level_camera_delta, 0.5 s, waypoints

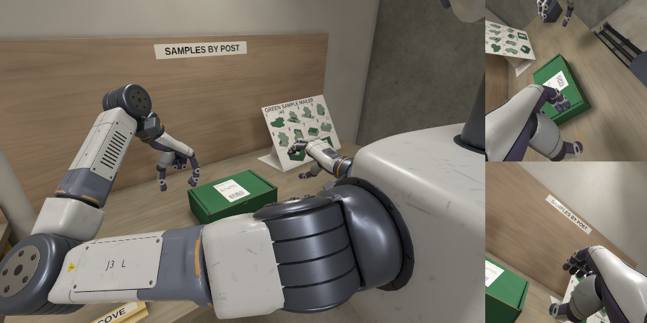R 148 316 637, -43 62 66, -33 -79 52, 60, tips 15 9 125, 21 84 125, 4 84 126, -13 85 122, -28 87 109. L -178 303 526, -14 98 -10, -80 -17 -58, 60, tips 15 -9 125, 24 -84 125, 6 -84 125, -10 -40 66, -21 -39 60. Base. Camera 508, -2 43 90, 100 5 0

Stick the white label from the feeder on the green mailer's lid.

done
